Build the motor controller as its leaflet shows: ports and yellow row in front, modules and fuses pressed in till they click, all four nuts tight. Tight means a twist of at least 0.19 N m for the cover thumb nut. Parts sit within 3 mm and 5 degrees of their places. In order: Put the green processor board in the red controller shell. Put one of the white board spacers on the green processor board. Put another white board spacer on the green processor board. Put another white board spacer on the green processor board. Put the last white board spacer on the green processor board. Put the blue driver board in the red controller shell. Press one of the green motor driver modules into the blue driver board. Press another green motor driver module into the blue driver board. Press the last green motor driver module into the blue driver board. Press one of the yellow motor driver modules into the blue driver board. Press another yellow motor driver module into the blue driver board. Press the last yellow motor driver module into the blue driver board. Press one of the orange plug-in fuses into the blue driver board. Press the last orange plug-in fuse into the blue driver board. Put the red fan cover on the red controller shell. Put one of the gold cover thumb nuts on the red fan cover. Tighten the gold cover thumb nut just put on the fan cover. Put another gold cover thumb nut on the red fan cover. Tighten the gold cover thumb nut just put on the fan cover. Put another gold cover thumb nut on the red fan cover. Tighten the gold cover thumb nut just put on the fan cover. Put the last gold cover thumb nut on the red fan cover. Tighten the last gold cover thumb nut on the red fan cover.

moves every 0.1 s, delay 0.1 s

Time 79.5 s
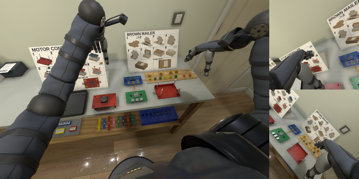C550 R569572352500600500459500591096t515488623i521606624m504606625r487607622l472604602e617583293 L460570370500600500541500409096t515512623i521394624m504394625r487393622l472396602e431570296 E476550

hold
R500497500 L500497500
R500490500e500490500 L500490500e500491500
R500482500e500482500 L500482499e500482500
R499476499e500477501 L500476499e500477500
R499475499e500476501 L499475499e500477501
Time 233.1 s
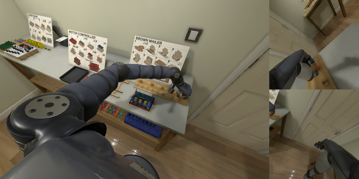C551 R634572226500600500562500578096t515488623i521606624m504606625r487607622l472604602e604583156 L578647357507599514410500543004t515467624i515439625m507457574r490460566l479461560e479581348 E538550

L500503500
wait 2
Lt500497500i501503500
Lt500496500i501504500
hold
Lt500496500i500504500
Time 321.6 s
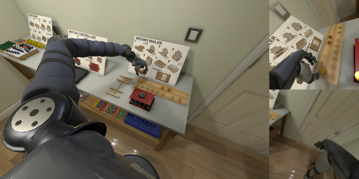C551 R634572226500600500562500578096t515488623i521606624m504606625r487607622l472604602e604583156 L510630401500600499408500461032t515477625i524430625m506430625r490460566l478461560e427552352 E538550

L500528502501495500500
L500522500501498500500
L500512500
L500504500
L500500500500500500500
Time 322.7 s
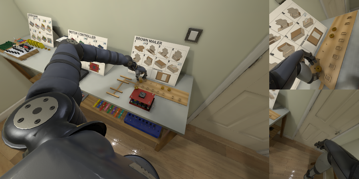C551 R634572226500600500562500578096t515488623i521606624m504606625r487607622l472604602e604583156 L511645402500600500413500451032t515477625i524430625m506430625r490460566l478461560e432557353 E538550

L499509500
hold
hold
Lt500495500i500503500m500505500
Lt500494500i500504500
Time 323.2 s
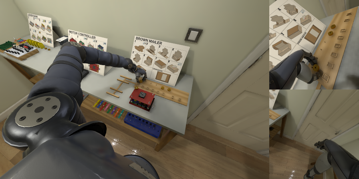C551 R634572226500600500562500578096t515488623i521606624m504606625r487607622l472604602e604583156 L511649402500600500413500451032t515477625i524430625m506430625r490460566l478461560e433559353 E538550

Li500504500m500505500
Lt500495500i500504500m500505500
Lt500495500i500504500m500505500
Lt500500499i500504501m500501500
Lt500501499i500504500
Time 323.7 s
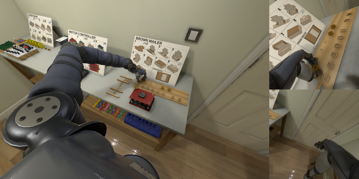C551 R634572226500600500562500578096t515488623i521606624m504606625r487607622l472604602e604583156 L511649402500600500413500451020t515471625i524436625m506436626r490460566l478461560e433559353 E538550

Lt500497499i499500500m500503499
Lt501490498i499501499m500505498r500500499l501500499
L500500500t501485497i499503499m500507498r500500497l501500497
Lt501487497
L500498500i499505498m500507497r500500497
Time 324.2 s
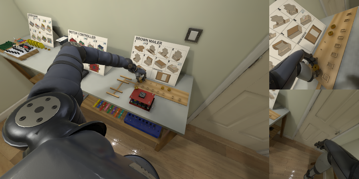C551 R634572226500600500562500578096t515488623i521606624m504606625r487607622l472604602e604583156 L511649402500600500413500451018t515470624i524436626m506436626r490460564l479461558e433559353 E538550

L500489500r500500497l501499497e498490500
L501477499500499500500m500508497
L503462494500495500500r500500497
L503456488500490500500r500500497l500500498
L506461483500485500500t500488497l500500498e486482495
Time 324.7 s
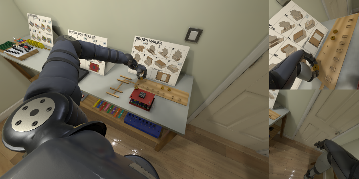C551 R634572226500600500562500578096t515488623i521606624m504606625r487607622l472604602e604583156 L511638400500600500415500447018t515470624i523437625m506437626r490460560l480460554e431553353 E538550

L508471479499481500500t500486497i500506499m500508497r500499497l500500498
L510476476499478500500t501485496m500509497l500499498
L511483472500473500500m499509496
L513489467500468500500r499499499
L515495462500465499500l500499499
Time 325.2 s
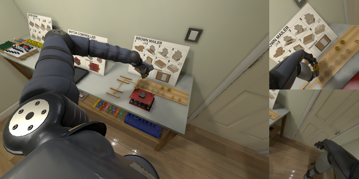C551 R634572226500600500562500578096t515488623i521606624m504606625r487607622l472604602e604583156 L516624388500600500443500417017t515469625i524437625m506437626r491459557l479459551e427547351 E538550

L516498460501463499500e540500512
L517501459500462500500r500498499e553502512
L517502459500462501500e559505510
L515502459500463501500e560507506
L515500461500465501500
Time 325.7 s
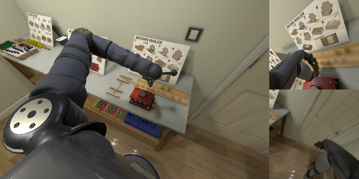C551 R634571226500600500562500578096t515488623i521606624m504606625r487607622l472604602e604582156 L524622367501600502508502400017t515469625i524437625m505437626r490457556l478459551e447548357 E538550

L510506470499474501500
L506512481499485501500
L503510492499493500500
hold
L499501500
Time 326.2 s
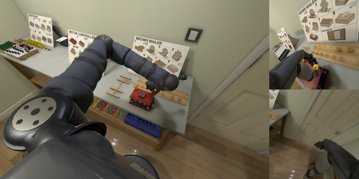C551 R634572226500600500562500578096t515488623i521606624m504606625r487607622l472604602e604583156 L528626356501600503540502408017t515469625i524437625m505437626r490457556l478459551e466554357 E538550

hold
hold
L500502499499500501500
L500503499498500500500
hold
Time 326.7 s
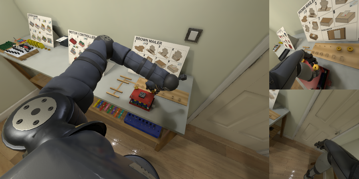C551 R634572226500600500562500578096t515488623i521606624m504606625r487607622l472604602e604583156 L528627356500600502540502408017t515469625i524437625m505437626r490457556l478459551e466554357 E538550

L500501500499500500500
hold
Lt500485496i498506498
hold
hold
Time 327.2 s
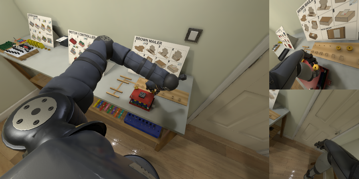C551 R634572226500600500562500578096t515488623i521606624m504606625r487607622l472604602e604583156 L528627356500600500540500408017t515470625i524437625m505437626r490457556l478459551e466555357 E538550

L499501500500500499500
L499502500
L499502500
L500502500
L500503500
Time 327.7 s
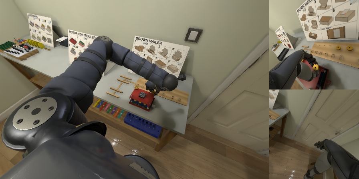C551 R634572226500600500562500578096t515488623i521606624m504606625r487607622l472604602e604583156 L528628356501600500540500408017t515470625i523438625m505437626r490457556l478459551e466555357 E538550

L500503500
hold
hold
hold
L500502500499499501500t500482494i499507498m501510496
L501504501497500502500t501480493i499508497m500511496
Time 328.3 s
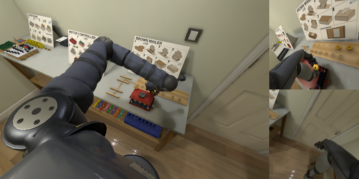C551 R634572226500600500562500578096t515488623i521606624m504606625r487607622l472604602e604583156 L528629356501600500540500408017t515470625i523438625m505437626r490457556l478459551e466556357 E538550

L501504501497500502500t501479493
L500504500
L500503500i499509497m500512495
L500502500500501500500t502479492m500513494
L500501500500508500500t502478492i498509497
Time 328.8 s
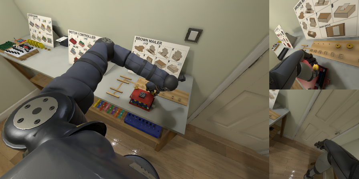C551 R634572226500600500562500578096t515488623i521606624m504606625r487607622l472604602e604583156 L528631356499600497541498409017t514469625i524438625m506437626r490457556l478459551e467557356 E538550

L500500500500517500500e491494501
L500500500500532500500t502476491i498510497
L500500500500545500500t502474491i498511497m500514494e467487502
L500500500500552499500t503473490
L500500500500553499500e454489497
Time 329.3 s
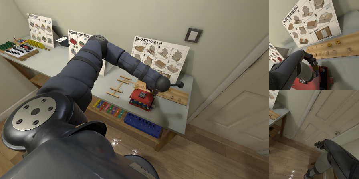C551 R634573226500600500562500578096t515488623i521606624m504606625r487607622l472604602e604583156 L528632356497600498498498400016t514469624i524438625m506437625r490457556l478459551e458553357 E538550

L500500500500553500500t503475490i498509496
L500500500500552500500t502476492i499509497m499513495e460487494
L500500500499549499500t502477492i499508497m499512495
L500500500499546499500
L500500500500538499500i498509497e497479497
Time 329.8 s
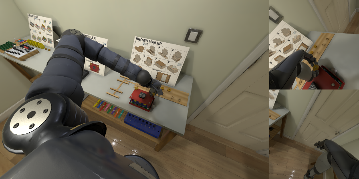C551 R634573226500600500562500578096t515488623i521606624m504606625r487607622l472604602e603584156 L528633356497600501417498444016t515469625i524438625m506437626r490457556l478459551e438548355 E538550

L501500500500527499500
L501500500500520500500
L501500500500518500500e514482500
L500500500500517500500e510489500
L501500501500517500500t500479493i499508498m500511496e501505501
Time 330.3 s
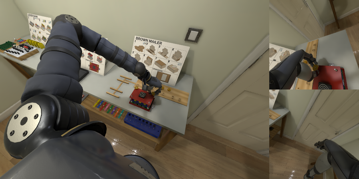C551 R634572226500600500562500578096t515488623i521606624m504606625r487607622l472604602e604583156 L528631356498600502400498492017t515469625i523438625m505437625r490457556l478459551e440536354 E538550

L501500500500520500500t500482494i499507498m500510496e491525502
L501500500500525500500e484536501
L500500501500527500500t500479493e490539501
Re500499500 L500500500500529500500t500477492i499508497m500511495e497536501
L500500501500537500500
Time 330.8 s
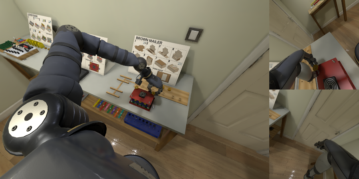C551 R634572226500600500562500578096t515488623i521606624m504606625r487607622l472604602e604583156 L528630356499600503405498531017t515470625i524438625m506438625r490457556l478459551e437547355 E538550

L500500501500546500500t500477492
L500500500500552500500t500476491i498509497m500512495
L500500500500553500500
L500500500500554501500t500475491i498510497
L500500500500554501500m500513494e551503501
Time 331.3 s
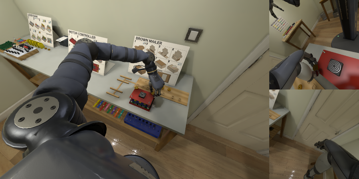C551 R634572226500600500562500578096t515488623i521606624m504606625r487607622l472604602e604583156 L528631356502600503457498590016t515469624i524438625m506437626r490457556l478459551e449558356 E538550

L500500500500554501500
L500500500501553501500t500476491e547494497
L500500500501553501500i498509497
L500500500501554501500e536494494
L500500500501554501500
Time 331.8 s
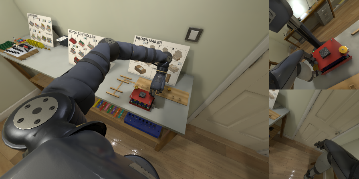C551 R634572226500600500562500578096t515488623i521606624m504606625r487607622l472604602e604582156 L528630356504600500550498586017t515469624i524438625m507437626r490457556l478459551e472557356 E538550

L500500500501552501500t499477492m499513495e523491495
L500500500501536501500
L500499500501516501500
hold
L500500500
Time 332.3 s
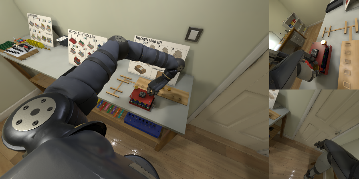C551 R634571226500600500562500578096t515488623i521606624m504606625r487607622l472604602e604582156 L528630356503600497595498532017t515469624i524438625m506437626r490457556l478459551e480553354 E538550

Lt500481493i499508497m499511495
L500501499502499500500t500492498i499503499m500505498
L501502499503498500500t500501500i500499500m500499500
L501502499502496500500t500502500i500498500m501498500
L501502499501493500500t500503500i500497500m500497500
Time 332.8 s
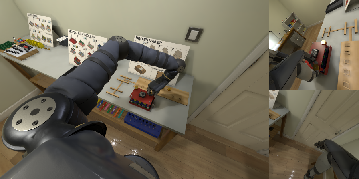C551 R634571226500600500562500578096t515488623i521606624m504606625r487607622l472604602e604582156 L528631356502600500594498533018t515470625i524437625m506436626r490457556l478459551e481553354 E538550

L500502500500478500500t500504500i500496500m500496500
L500501501500459500500t500505500i499494500m500495500r500502504l500501501e489507503
L499500501500449500500i499495500r500501503l500502505
L499499501500447500500t500502500i500498501m500499500r500502507l500501504e474505506
L499500501500446500500r500500504l501501506
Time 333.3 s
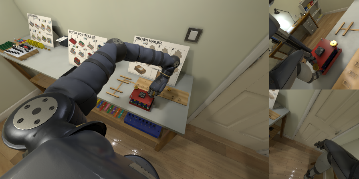C551 R634572226500600500562500578096t515488623i521606624m504606625r487607622l472604602e604583156 L528632356502600502565497576031t515476625i524430625m506430626r490458558l478460552e476557355 E538550

L499499501500446500500i500502500r500500504e459500505
L499500500500446499500r500500502l501501504
L499500500500447499500r500500502l500500502
L499500500500447500500e452495499
L499499500500446500500m500500499r500501501l500500501
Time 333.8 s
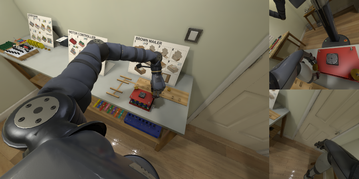C551 R634572226500600500562500578096t515488623i521606624m504606625r487607622l472604602e604583156 L528632356499600503473497596030t515476625i524431625m506431626r490459564l479461559e456558357 E538550

L499499500500448499500r500501501e458490495
L499499499500450499500
Re499500499 L499499499501457499500r500500501e477479495
L500500499501467499500r500500501
L501499499500473499500
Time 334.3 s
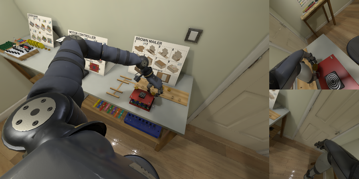C551 R634573226500600500562500578096t515488623i521606624m504606625r487607622l472604602e604583156 L528632356496600501407496537030t515476625i524431625m506431625r490460565l479461560e437552355 E538550

L500500499500474500500
L499500499500474500500
L499500499500475500500e497498499
L500500499500474500500
L500500500500473500500
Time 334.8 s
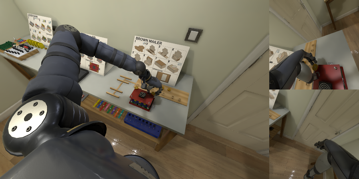C551 R634572226500600500562500578096t515488623i521606624m504606625r487607622l472604602e604583156 L528632356497600499401497490030t515476625i524431625m506431625r490460566l479461560e435545354 E538550

L500500500500470500500
L500500500500463500500
L501499500501456500500e515515504
L501499500501450500500
L501500500500447500500e539511507
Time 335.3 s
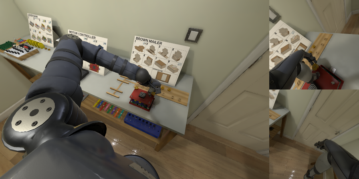C551 R634572226500600500562500578096t515488623i521606624m504606625r487607622l472604602e604583156 L528632356497600498425496434030t515476625i524431625m506431625r490460566l479461560e436553355 E538550

L501501500500446500500
L501501501501446501500e547512504
L500501499500446501500
L500500499500450501500e541513498
L499500499500468502500
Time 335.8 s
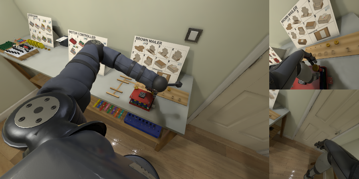C551 R634572226500600500562500578096t515488623i521606624m504606625r487607622l472604602e604583156 L528632356502600497513497401030t515476625i524431625m506431625r490460566l479461560e457560357 E538550

hold
hold
hold
Lt500495500i500504500m500503500
L501501499499501500500t500494500i500505500m500504500
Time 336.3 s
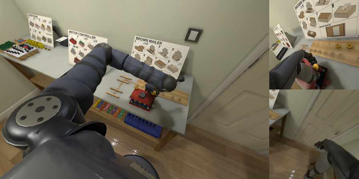C551 R634572226500600500562500578096t515488623i521606624m504606625r487607622l472604602e604583156 L528632356501600498540498409030t515476625i524431625m506431625r490460566l479461560e464562356 E538550

L501500499500502500500m500504500
L500500500500502500500t500495500m500504500
L499500500500504500500t500495500i500499500m500499500
L500500500500508499500t501493498i499505499m500503499r500500499
L500500500500525499500t502478491i498512496m499510495r500500497l500500498
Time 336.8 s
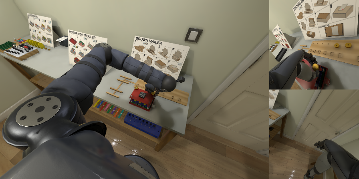C551 R634572226500600500562500578096t515488623i521606624m504606625r487607622l472604602e604583156 L528632356500600497537497407021t515470625i524434626m506434625r490460566l479461560e463562356 E538550

L499500501500543500500t504465483i497520493m499518492l501500497e467487502
L499499501500552500500t504463481i497520492m499519491r500500497
L499498501500554500500r500500497l501499497e455486497
L499498501500554499500r500500497
L499499501500553499500i498520492r500500497l500500498e460486493
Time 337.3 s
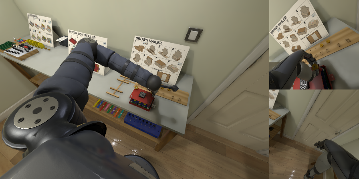C551 R634572226500600500562500578096t515488623i521606624m504606625r487607622l472604602e604583156 L528632356498600497465497406015t517467624i523437625m505436624r490460562l479461557e447557356 E538550

L499499501500549499500t502464481m500517492r500500497l500500498
Re501500500 L500499501500546500500t501465483i498519493l500500498e484479496
L500499501499540499500t501466483i497518493m500517493r500499497l500499498
L501498501499531499500t501467484m500516493l500499498
L501499501500525499500t501469485i498516494
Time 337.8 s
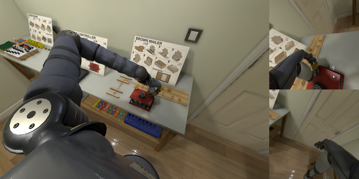C551 R634573226500600500562500578096t515488623i521606624m504606625r487607622l472604602e604583156 L528633356497600499406496466015t516467624i524437625m506436624r490459558l479460553e434548354 E538550

L501499501500523500500t500470486m499515493r499499499l500499499
L501499501500523500500t500471487i498515495m499514494l500499499e504500501
L501499501500525500500t499476490i497512496m499512495r499499499e496517500
L500499501500528500500t500473489i497512496m499513495r500499499
L501499501500529500500t501472488
